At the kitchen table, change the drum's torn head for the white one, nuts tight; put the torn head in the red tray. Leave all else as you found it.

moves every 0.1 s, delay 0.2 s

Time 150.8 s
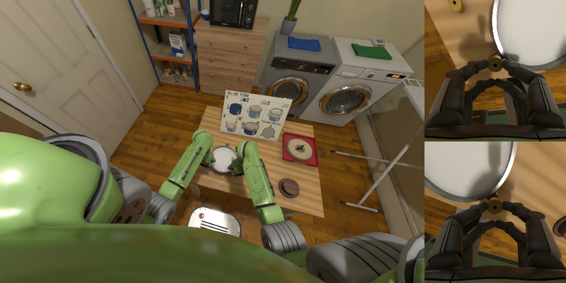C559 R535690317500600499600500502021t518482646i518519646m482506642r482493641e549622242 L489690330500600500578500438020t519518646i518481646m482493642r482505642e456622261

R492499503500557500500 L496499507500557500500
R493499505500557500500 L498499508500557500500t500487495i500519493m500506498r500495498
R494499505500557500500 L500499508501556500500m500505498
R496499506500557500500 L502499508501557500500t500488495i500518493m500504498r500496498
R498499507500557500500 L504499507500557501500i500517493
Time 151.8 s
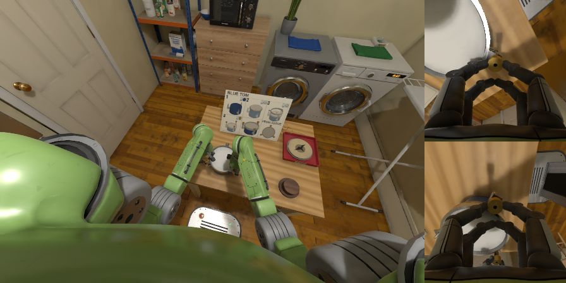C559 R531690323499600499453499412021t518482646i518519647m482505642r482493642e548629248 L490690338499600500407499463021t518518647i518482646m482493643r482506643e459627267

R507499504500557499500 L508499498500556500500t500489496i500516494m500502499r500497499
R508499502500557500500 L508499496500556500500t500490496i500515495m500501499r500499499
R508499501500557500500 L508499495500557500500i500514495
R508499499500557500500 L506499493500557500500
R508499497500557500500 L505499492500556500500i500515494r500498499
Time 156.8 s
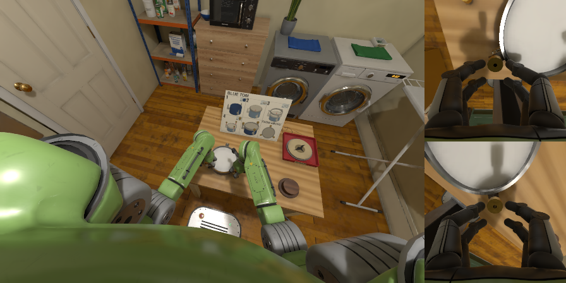C559 R538691318500600500577501564034t518475647i518525646m482525647r482476647e549622242 L491691330500600500599500486034t518525647i518475647m482475647r482525647e457617262

R500499499
hold
Rt500503500i500498500m500497500r500503500 Lt500496499i500503500m500503500r500497500
Rt500505500i500495500m500495500r500505500 Lt500494499i500505500m500505500r500495500
R499499499500501500500t500505500m500495500r500505500 L499500499t500494500i500505500r500495500
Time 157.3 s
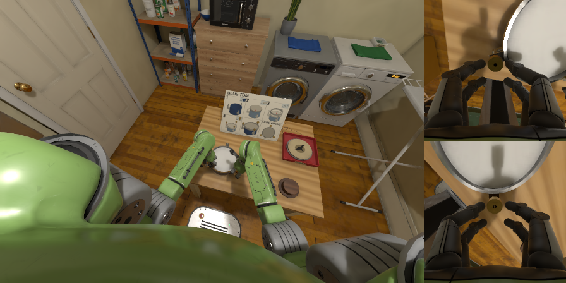C559 R538691318500600500572500569033t518476647i518525646m482524647r482476647e550621242 L492691330500600499600500493033t518524647i518476647m482476647r482524647e457617262

Rt500505500i500495500m500495500r500505500 L499500499500501500500t500495500i500505500m500505500r500495500
R500499499500501500500t500505500i500495500m500495500r500505500 L499500499500502500500t500501500i500505500m500505500r500495500
Rt501500500i500495500 Lt500495498i500507498m500506498r500493498
R500499499500504499500t500505498i500494498m500494498r500506498 L499499499501503500500t500490496i500514495m500512495r500487495
R498500498500515499500t500511496i500487495m500488495r500512495 L498499499501514500500t500485494i500519491m500516492r500483492e499505498
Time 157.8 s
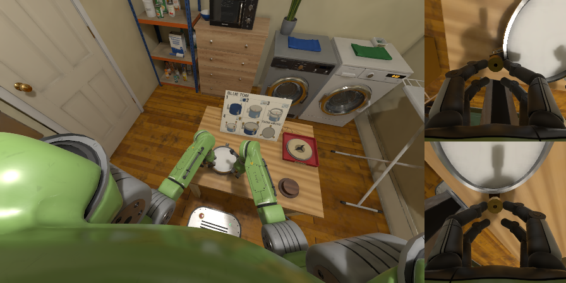C559 R538691318500600500573500568023t518480647i518520647m482517647r482483647e550621242 L491691330500600499600500491023t518520647i518481647m482484646r482516646e457617262

R496500497500528500500t500516494i500481492m500483492r500517492e500500498 L496499500500528500500i500518492m500513494r500488494
R494499496500542500500m500487494 L494499502500542500500t500485495i500519492m500508497r500492497
R492499497500552500500t500516494i500480492m500491496r500509496 L493499503500551500500
R491499498501556500500m500492497r500508497e500504500 L494499505501555500500e500510501
R492499500501556500500 L495499506501556501500i500520492
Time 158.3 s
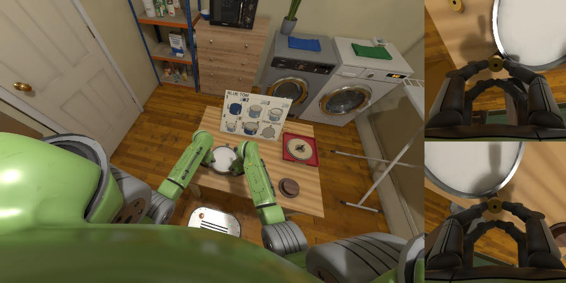C559 R536690317500600500599500516020t518482647i518518646m482506642r482494642e549622241 L489691330500600500579500438020t519519646i518482646m482494642r482506642e456618262

R492499502500557500500 L496499507500556501500
R492499503500557500500t500514495i500482494m500494498r500506498 L498499508500556500500
R494499505500557500500t500513495i500483494m500495498r500505498 L500499508500556500500
R495499506500557500500t500511496i500484495m500496499r500504499 L501499507501556500500
R496500506500557500500t500510496i500486495m500498499r500502499 L503499507501556500500
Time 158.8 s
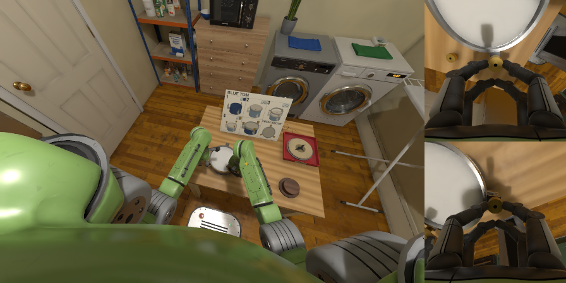C559 R531690319501600500564500423020t518482647i518519647m482506643r482494643e549624243 L487690334500600500488500401020t519518646i518482646m482494642r482506642e457622264

R498500507501556500500t501509497i500488496m500499500r500501500 L505499506501556500500
R500500507500557500500t501508497i500489496m500501500r500499500 L506499505500557501500
R501499507500557500500 L507499504500557501500
R503500507500557499500t500508497i500490497m500501500r500499500 L508499502500556500500
R505500506500557500500 L508499500500556500500
